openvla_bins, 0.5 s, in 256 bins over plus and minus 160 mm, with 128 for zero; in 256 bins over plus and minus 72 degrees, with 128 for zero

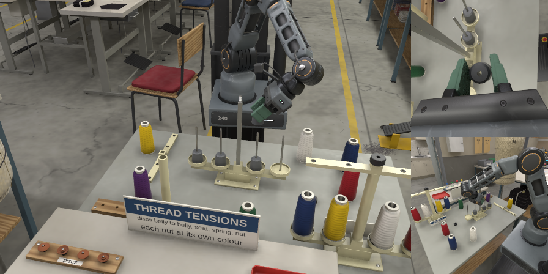R 156 -73 1166, -69 59 42, 6 -53 84, 34. Camera 1566, -2 -85 -53

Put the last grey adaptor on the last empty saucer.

193 141 77 128 111 117 82
